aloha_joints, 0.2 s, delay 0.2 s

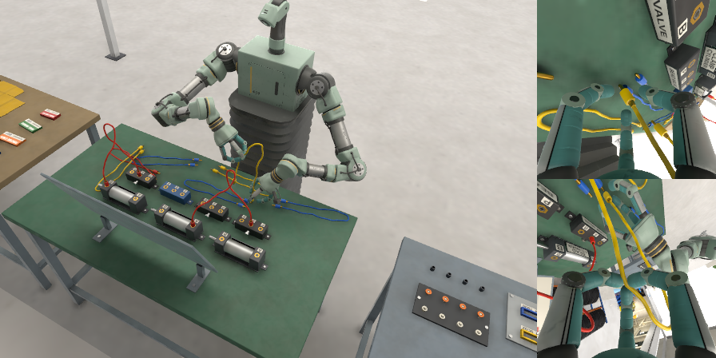R joints 62 23 -56 121 -131 91 124, 414 67 260, 5 70 -71, -45 65 61, 7, tips 0 -12 132, 10 4 132, -10 6 132. L joints 21 42 -43 127 77 -85 -110, 391 111 45, 24 -51 -82, 94 -10 34, 41, tips 0 28 146, 25 -14 147, -25 -15 146. Torso joints 435. Base. Camera 1334 586 1234, -64 -28 -71, -45 89 6
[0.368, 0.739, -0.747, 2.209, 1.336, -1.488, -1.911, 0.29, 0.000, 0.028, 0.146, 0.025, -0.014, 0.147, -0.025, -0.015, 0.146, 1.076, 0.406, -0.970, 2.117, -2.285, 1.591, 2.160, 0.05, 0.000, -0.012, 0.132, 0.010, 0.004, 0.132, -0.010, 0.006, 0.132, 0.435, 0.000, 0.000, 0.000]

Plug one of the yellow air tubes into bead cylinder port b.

[0.364, 0.729, -0.750, 2.199, 1.322, -1.483, -1.918, 0.28, 0.000, 0.028, 0.146, 0.024, -0.014, 0.147, -0.025, -0.015, 0.146, 1.076, 0.406, -0.969, 2.117, -2.285, 1.591, 2.160, 0.00, 0.000, -0.009, 0.130, 0.005, 0.003, 0.129, -0.005, 0.003, 0.129, 0.435, 0.000, 0.000, 0.000]
